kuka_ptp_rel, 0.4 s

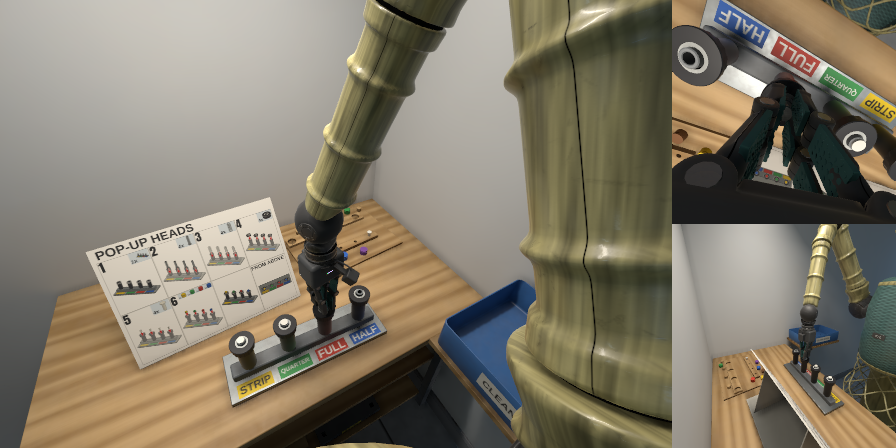R joints 150 7 12 134 -35 -21 25, 522 -162 159, 0 0 -100, -28 96 0, 10. Torso joints 652. Base. Camera 129 -32 712, 72 -30 -63, -38 -93 0

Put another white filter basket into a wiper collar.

PTP_REL {A1 -0.01, A2 -0.02, A3 0.05, A4 -0.02, A5 -0.09, A6 0.00, A7 0.12}
GRIP(25.7)
